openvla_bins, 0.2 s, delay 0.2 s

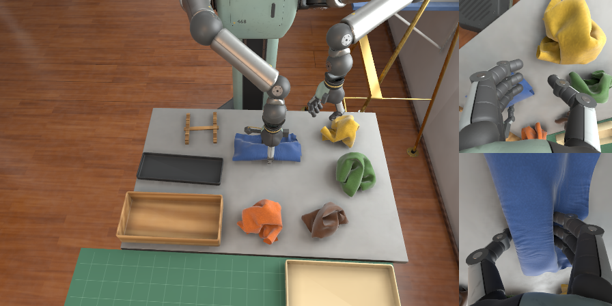R 151 -11 1276, 3 51 86, 6 -86 51, 61, tips 0 -45 145, 23 33 147, 0 34 147, -23 36 147. L 341 -143 1216, 5 55 84, 79 49 -36, 39, tips 0 29 145, 23 -28 147, 0 -28 147, -23 -28 147. Base. Camera 1870, -4 -54 -84

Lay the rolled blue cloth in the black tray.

128 127 126 128 128 128 94 128 125 129 128 129 128 128 129 129 128 129 129 128 128 128 128 128 128 79 128 128 128 128 128 128 128 128 128 128 128 128 128 128 128
